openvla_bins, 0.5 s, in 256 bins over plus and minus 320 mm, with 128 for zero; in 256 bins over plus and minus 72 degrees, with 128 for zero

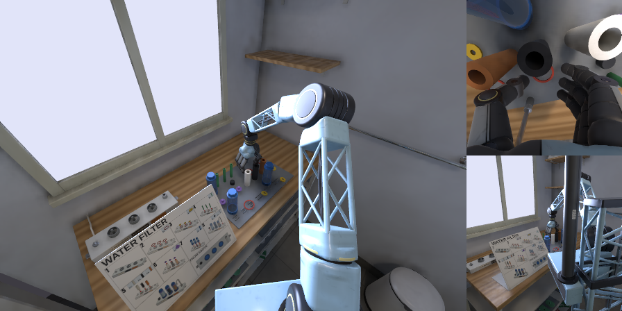R 97 65 1092, 2 76 64, -90 29 -32, 58, tips 0 -42 176, 30 39 178, 0 39 178, -30 40 178. Base. Camera 1636, 0 -77 -64

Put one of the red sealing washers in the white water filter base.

128 137 136 128 128 128 98 128 128 128 128 128 128 128 128 128 128 128 128 128 128 128
